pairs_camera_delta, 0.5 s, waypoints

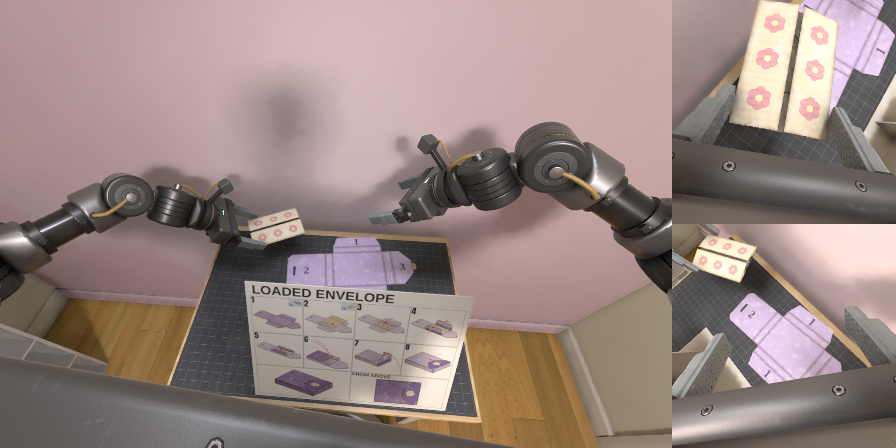R 115 -49 621, -57 9 82, 60 -64 49, 110. L -203 15 754, 64 25 73, 36 75 -56, 89. Base. Camera 766, 0 -60 -80

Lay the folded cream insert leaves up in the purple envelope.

R: position x=+4 y=+59 z=+79 rotation rx=-0.5 ry=-2.9 rz=-4.7 | L: position x=+0 y=+52 z=+69 grip=-1 | base forward=+0 left=+0 turn_left=+0.0
